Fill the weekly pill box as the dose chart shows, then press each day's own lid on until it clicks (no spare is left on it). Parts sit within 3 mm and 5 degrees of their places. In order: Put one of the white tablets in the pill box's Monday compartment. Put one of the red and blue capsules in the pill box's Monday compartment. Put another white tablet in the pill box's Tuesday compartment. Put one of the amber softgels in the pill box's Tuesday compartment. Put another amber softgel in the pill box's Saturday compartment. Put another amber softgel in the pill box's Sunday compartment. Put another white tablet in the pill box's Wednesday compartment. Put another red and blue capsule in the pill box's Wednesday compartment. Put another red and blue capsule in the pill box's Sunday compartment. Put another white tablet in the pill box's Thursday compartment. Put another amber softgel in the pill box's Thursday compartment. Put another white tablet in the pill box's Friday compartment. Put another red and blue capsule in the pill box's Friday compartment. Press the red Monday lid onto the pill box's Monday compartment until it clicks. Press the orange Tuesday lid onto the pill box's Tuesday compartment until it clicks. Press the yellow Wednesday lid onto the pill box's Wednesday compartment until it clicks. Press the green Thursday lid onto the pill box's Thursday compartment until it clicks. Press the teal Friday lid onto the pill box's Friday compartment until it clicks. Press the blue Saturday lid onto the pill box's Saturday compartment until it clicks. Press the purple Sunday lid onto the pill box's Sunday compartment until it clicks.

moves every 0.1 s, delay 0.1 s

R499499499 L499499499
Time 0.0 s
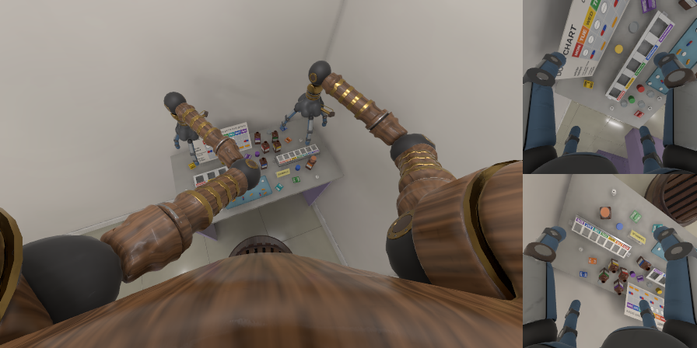C564 R556676410500600500400500492196t500390679i609500679m500609679r391500679e620616327 L416694390500600500600500508195t500610679i610500679m500390679r390500679e487631314

B500500503
B500500512
B500500524
B500500536
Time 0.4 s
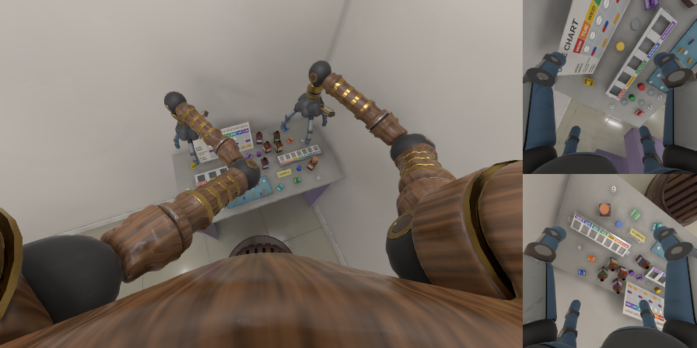C564 R556676410500600500400500492196t500390679i609500679m500609679r391500679e621616326 L416694390500600500600500508195t500610679i610500679m500390679r390500679e487631314

B500500547
B500500556
B500500564
B500500570
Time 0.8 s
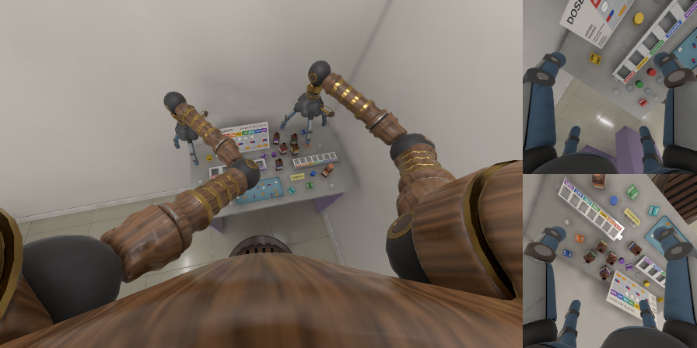C564 R556676410500600500400500492196t500390679i609500679m500609679r391500679e622616324 L416694390500600499600500508195t500610679i610500679m500390679r390500679e489631314

B500500574
B500500576
B500500576
L499500498 B500500575
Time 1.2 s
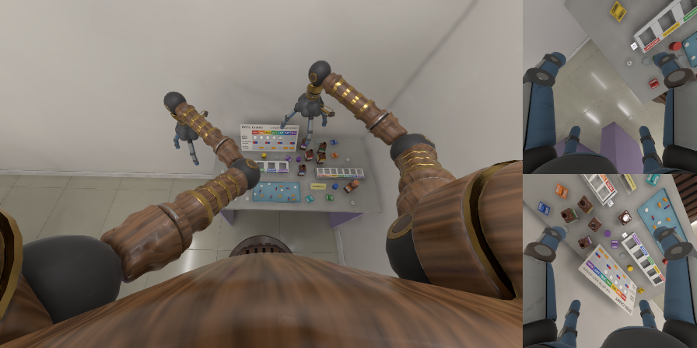C564 R556676410500600500400500492196t500390679i609500679m500609679r391500679e623616324 L416694390500600500600500508195t500610679i610500679m500390679r390500679e490631314

B500500571
B500500565
B500500557
B500500549
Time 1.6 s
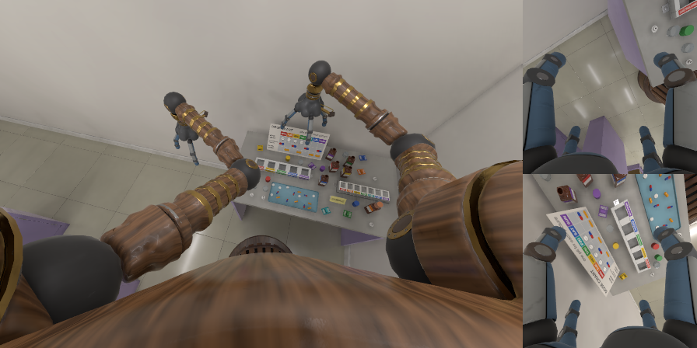C564 R556676410500600500400500492196t500390679i609500679m500609679r391500679e623616324 L417695390500600500600500508195t500610679i610500679m500390679r390500679e489631314

B500500539
B500500527
B500500515
R500499498
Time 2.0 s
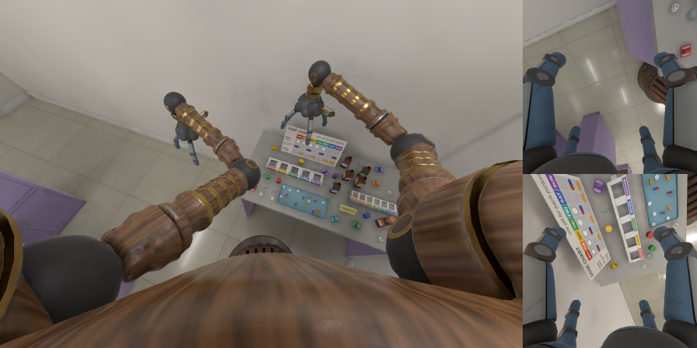C564 R556676410500600500400500492196t500390679i609500679m500609679r391500679e621616327 L417695390500600500600500508195t500610679i610500679m500390679r390500679e488631314

hold
hold
hold
hold
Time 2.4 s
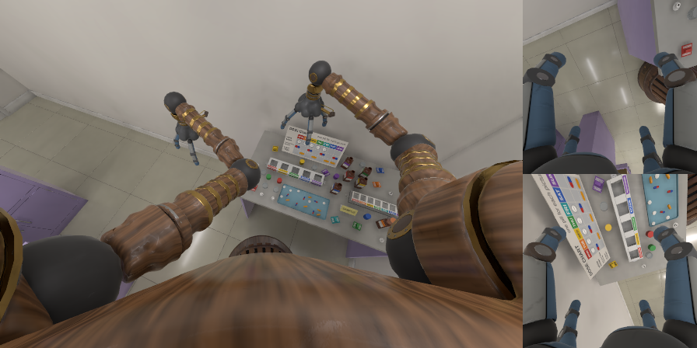C564 R556676410500600500400500492196t500390679i609500679m500609679r391500679e620616327 L416694390500600500600500508195t500610679i610500679m500390679r390500679e487631314

hold
Ri502500499r498500499
Ri511500496r489500496
Ri517500492r483500492
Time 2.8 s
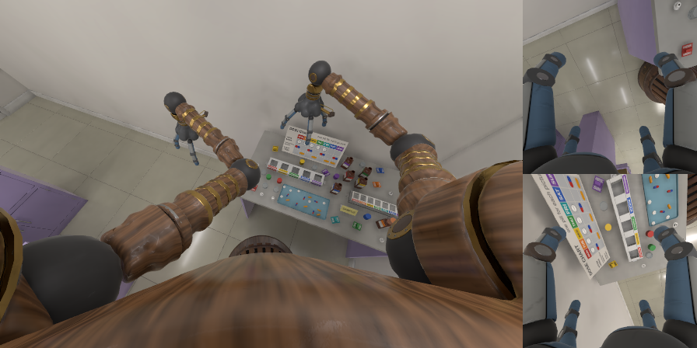C564 R556676410500600500400500492196t500390679i611500679m500609679r389500679e620616327 L416694390500600500600500508195t500610679i610500679m500390679r390500679e487631314

Ri523500487r477500487
Ri525500484r475500484
Ri519500487r481500487
Ri512500491r488500491
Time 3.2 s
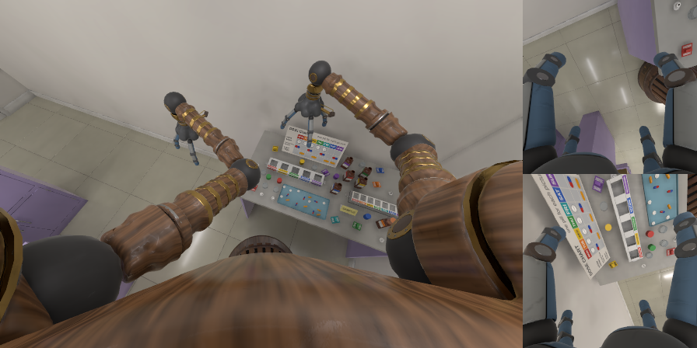C564 R556676410500600500400500492196t500390679i638500664m500609679r362500664e620616327 L416694390500600500600500508195t500610679i610500679m500390679r390500679e487631314

hold
hold
R504498490500504500500t500505500m500495500 L493499493500498500500
R509498479500510500500t500510500m500490500 L484499486500496500500
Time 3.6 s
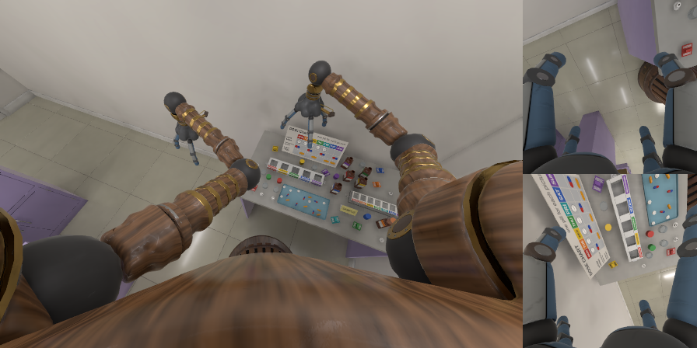C564 R556676409500600500400500493196t500391679i646500658m500609679r354500658e620616327 L416694390500600500600500508195t500610679i610500679m500390679r390500679e487631314

R514498467500516500500t500512500m500489500e516513476 L474498477500494500500
R519498457500520500500t500510500m500489500e526505471 L465497471500492500500
R522498452500523500500t500507500m500489500e533497468 L460498468500490500500
R523500450499524500500t500505500m500489500e533495466 L459499466500489500500
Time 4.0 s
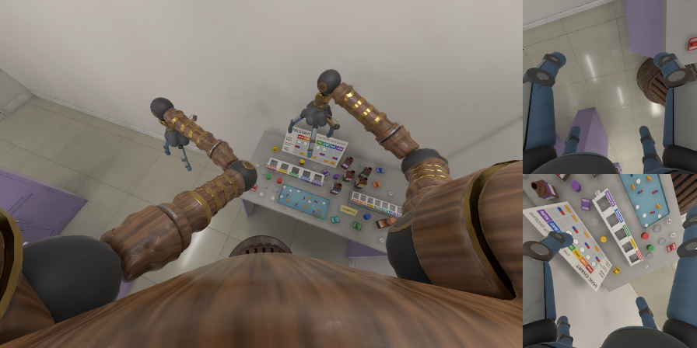C564 R564676394500600501402499519171t500405679i646500658m500595679r354500658e629620316 L404694380500600500598500519195t500610679i610500679m500390679r390500679e484634313

R523502450499524500500t500505500m500489500e532492465 L459499466500489500500
R524503450498524500500t500506500m500489500e529496462 L459499467500490500500
R524503450498524500500t500507500m500489500e527494461 L458498467500490500500
R523505450498524500500t500508500m500489500e522499457 L458498466500490500500
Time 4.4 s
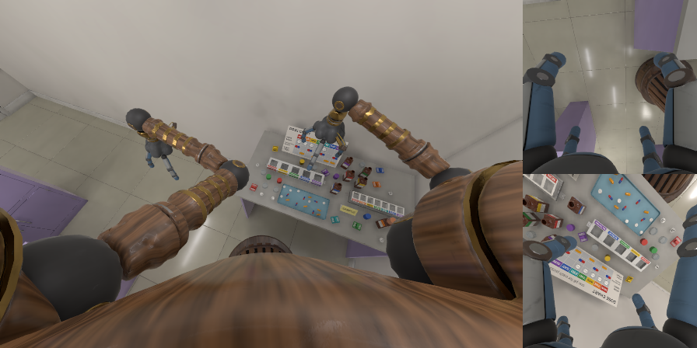C564 R574677373500600501415499553150t500412679i646500658m500581679r354500658e643618299 L386693366500600500594499534195t500610679i610500679m500390679r390500679e477636315

R523506450499524500500t500508500m500489500e517505452 L459498466500490500500
R523507450499524500500t500508500m500489500e519497452 L459499465500489501500
R524508450498524500500t500508500m500488500e518492452 L458499466499489501500
R524509451498524500500t500508500m500488500e519485452 L458498466499490500500
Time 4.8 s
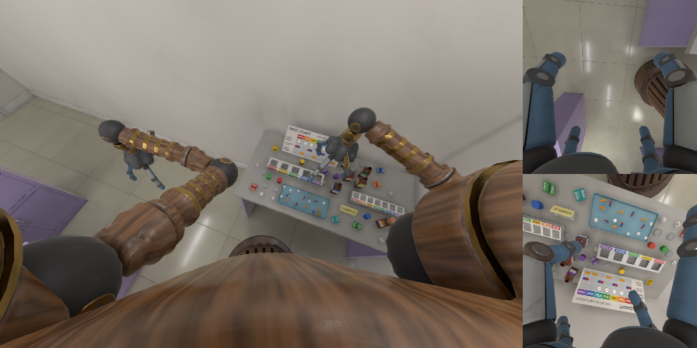C563 R585680352500600501440499580127t500422679i646500658m500568679r354500658e653618277 L368693352500600500587499549195t500610679i610500679m500390679r390500679e467637318

R522510453499523500500t500508500m500488500e519477456 L459499466500490500500
R520510457499521500500t500510500m500487500e520468463 L459499467500490501500
R515508467499516500500t500511500m500487500e517467477 L459499467500490501500
R510505478499510500500t500512499m500487495e512473489 L459498467500489501500
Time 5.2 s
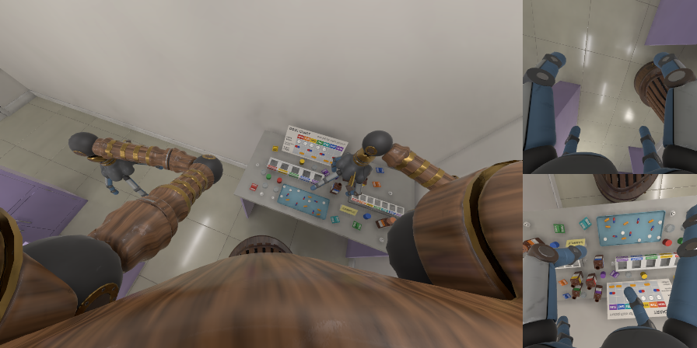C563 R594684334500600501470499595100t500433679i646500658m500553679r354500658e662609256 L351692338501600500579499562195t500610679i610500679m500390679r390500679e453637322

R505502489499505500500t500512499m500487489e506485498 L461498468500490501500
Rt500512500m500489487 L464499471500491501500
Rt500511500m500488489 L473500478500493500500
Rt500511495m500488494 L483499485500496500500
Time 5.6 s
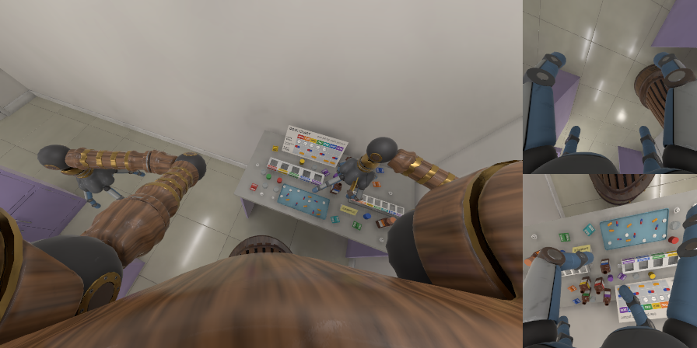C563 R596685330500600500477500597068t500449679i646500658m500537667r354500658e665602252 L335691325500600500568500573195t500610679i610500679m500390679r390500679e439636324

Rt500512489m500489497 L492499492
Rt500511488
Rt500512489m500495499 L500499499500500501500
Rt500510494
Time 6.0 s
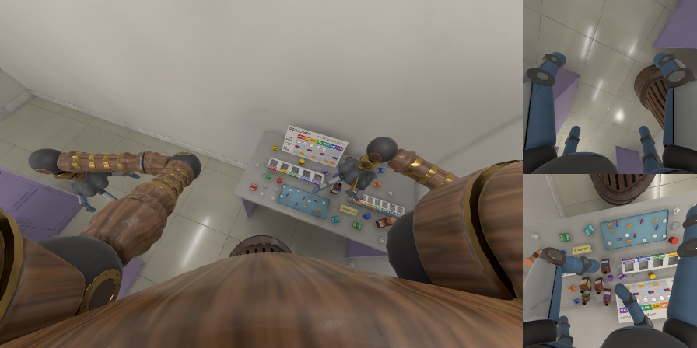C563 R596685330500600500477500597042t500464667i646500658m500525663r354500658e665602252 L332691322500600500567499574195t500610679i610500679m500390679r390500679e434636324

Rt500507497
Rt500505499
R498498498t500504500
Rt500504500 L498500498
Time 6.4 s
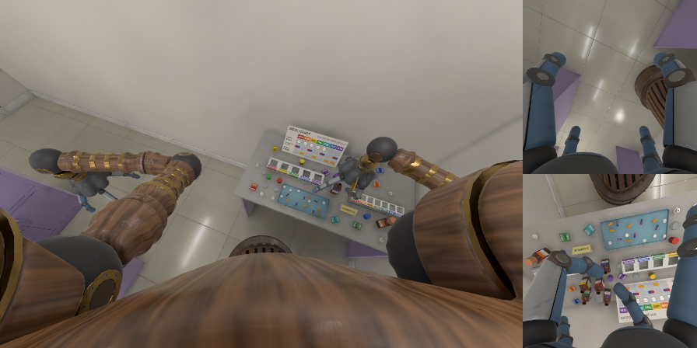C563 R596685330500600500477500597030t500474663i646500658m500523663r354500658e665602252 L332691322500600500567500574195t500610679i610500679m500390679r390500679e434636324

R499499498t500497499i499500501m500497499r501500501
Rt500499497i496500504m500493496r504500504 L499500498
Rt500502499i499500500m500499499r501500500
Rt500507498i498500501m500496497r502500501
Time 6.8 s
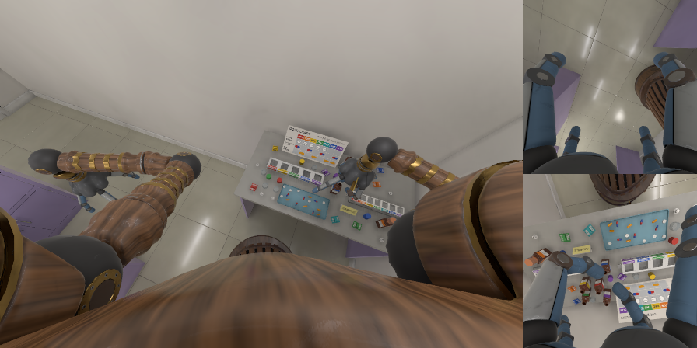C563 R596685329500600500477500597026t500474661i644500659m500519660r356500659e665602252 L331691322500600500567500574195t500610679i610500679m500390679r390500679e434636324

R499500499t500510496i497500503m500491494r503500502 L500501499
R499504499t500510495i495500504m500487491r505500504e500505503 L500505499e500503501
R500510498t500497504i505500496m500506505r494500495e500511503 L499511499e500509502
R500515498i507500494r493500494e500517502 L499516499e500515501
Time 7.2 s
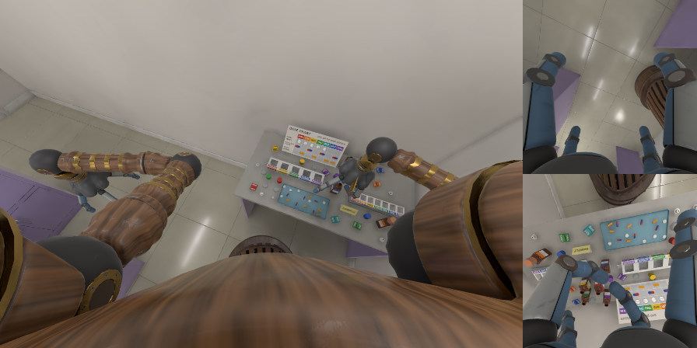C563 R596685329500600500477500597006t500485657i638500665m500510654r365500667e665601252 L332692322500600500567500574195t500610679i610500679m500390679r390500679e434635324

R499519499t500493505e499520502 L499520499e500519500
R499523499i504500496m500505502r495500496e499523503 L500524499e500521499
R499524499e499524503 L500525499e500522499
R500523499e499523502 L499523499e500522499
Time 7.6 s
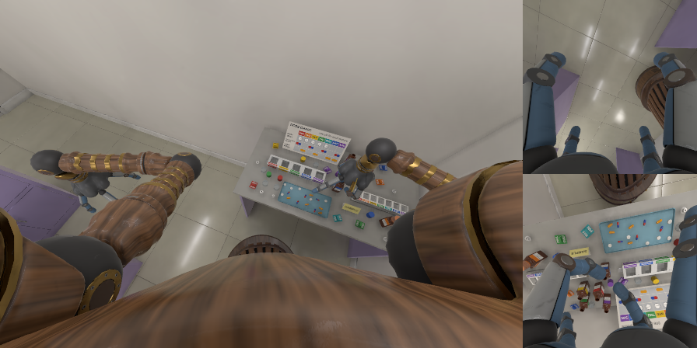C563 R596687329500600500477500597025t500477663i644500659m500522663r360500663e665601252 L332693322500600500567500574195t500610679i610500679m500390679r390500679e434635324

R500520499i504500496r495500496e500521502 L499521499e500521500
R499519499e500521503 L500521498e500520500
R499518499e500521503 L500519498e500519501
R499519499e500521503 L499519499e500520501
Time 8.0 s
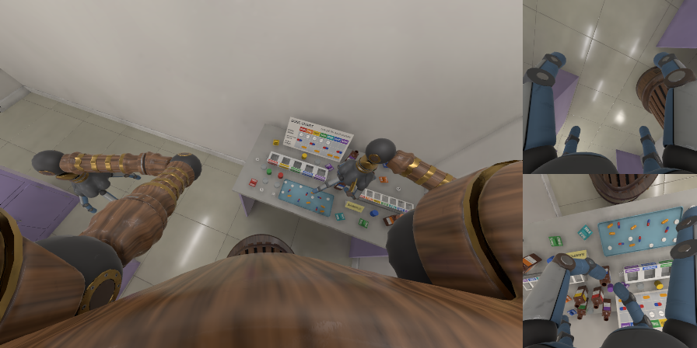C563 R596687329500600500477500597026t500477663i643500660m500522663r355500659e665601252 L332693322500600500567500574195t500610679i610500679m500390679r390500679e434635324

R500520499e500522502 L499520499e499521500
R499521499e499522502 L499521499e500521500
R499519499e500521503 L499520499e500520500
R499518499e500520503 L500520499e500520501
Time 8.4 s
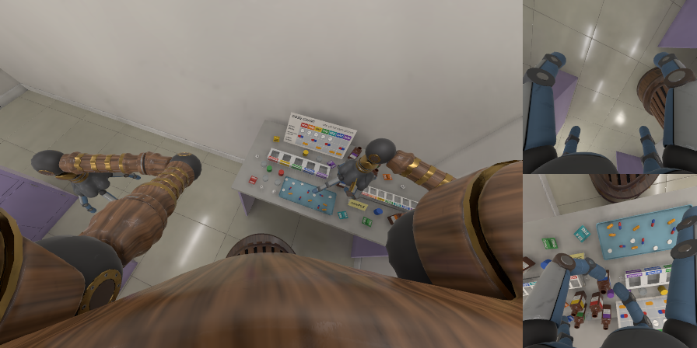C563 R596687329500600500477500597026t500477663i643500660m500522663r354500658e665601252 L331693322500600500567500574195t500610679i610500679m500390679r390500679e434635324

R500520499e500522502 L500521499e500521500
R500520499e500522502 L500521499e500521500
R500520498e500521502 L499520499e500520500
R499519498e500521503 L499519499e500519500
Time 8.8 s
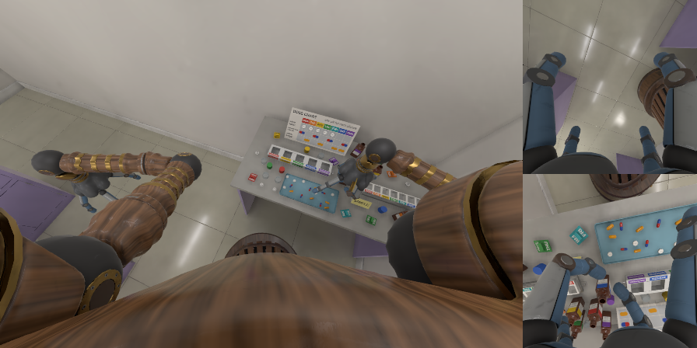C563 R596686329500600500477500597026t500477663i643500660m500522663r354500658e665601252 L332693322500600500567500574195t500610679i610500679m500390679r390500679e434635324

R499519499e500521503 L499520499e500520500
R499519499e500521503 L500520499e500520500
R500518499e500520503 L500518499e500519501
R500513499e501518503 L499514499e499518502
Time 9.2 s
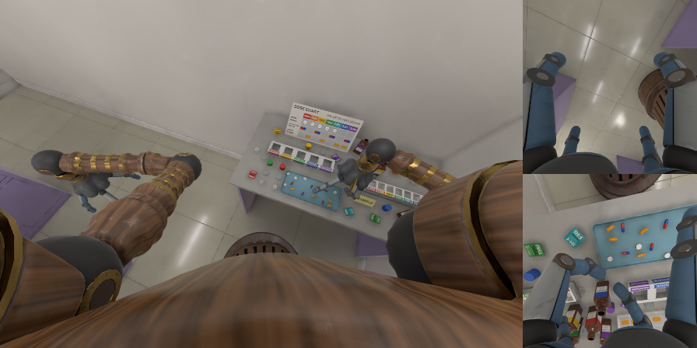C563 R596686329500600500477500597026t500477663i643500660m500522663r354500658e665601252 L332693322500600500567500574195t500610679i610500679m500390679r390500679e434635324

R499508499e501512503 L499508499e499512502
Re500505503 L500503499
R500500499
hold
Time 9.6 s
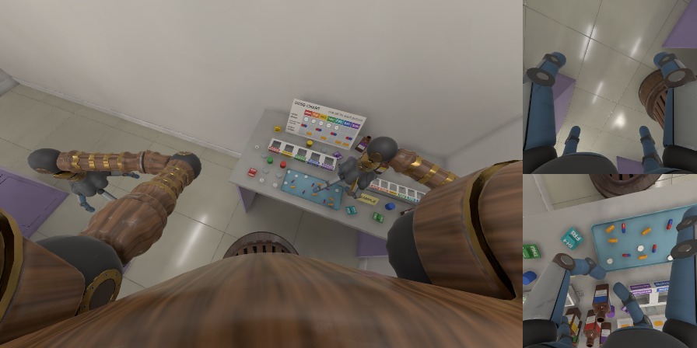C563 R596685329500600500477500597026t500477663i643500660m500522663r354500658e665601252 L332691322500600500567500574195t500610679i610500679m500390679r390500679e434636325

hold
R499501499
R500509500500498500500
R500519501500497500500
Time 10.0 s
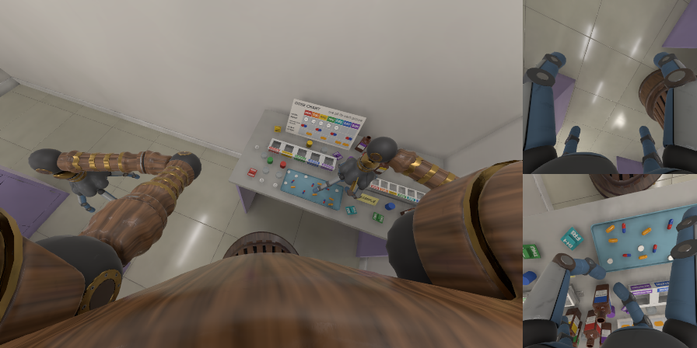C563 R596685330500600500476500597026t500477663i643500660m500522663r354500658e665601252 L332691322500600500567500574195t500610679i610500679m500390679r390500679e434636325

R501531501500496500500
R502539502500495500500
R501537501500495500500
R500530500 L499500499
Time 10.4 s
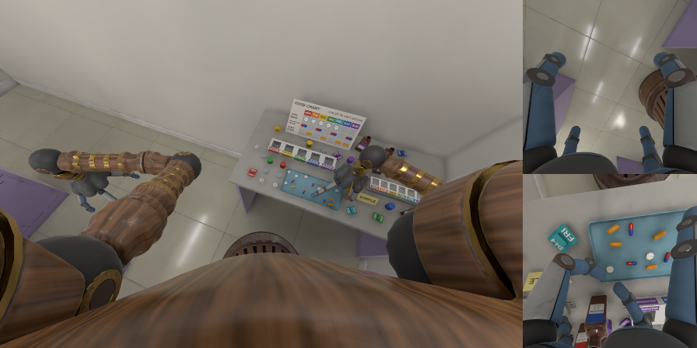C563 R597700330500600499470501595026t500477663i643500660m500522663r354500658e663606253 L332691322500600500567500574195t500610679i610500679m500390679r390500679e434636325

R499521500
R499512499
R500504499
Rt500502500i503500497m500499501
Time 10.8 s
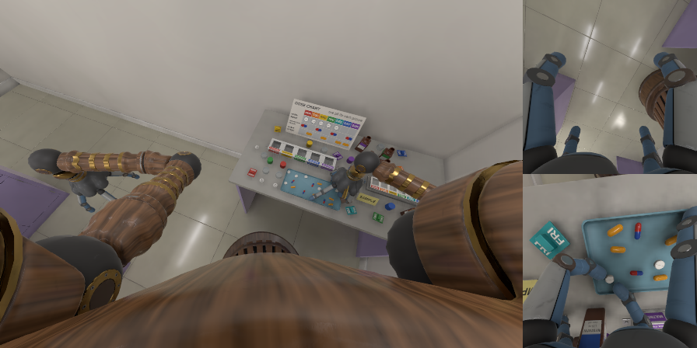C563 R597708331500600500468500595024t500478662i643500660m500522662r354500658e662610254 L332691322500600500567500574195t500610679i610500679m500390679r390500679e434636325

R500502499t500504500m500497501
Rm500497501
Rt500504501m500497501
Rt500504501m499497501
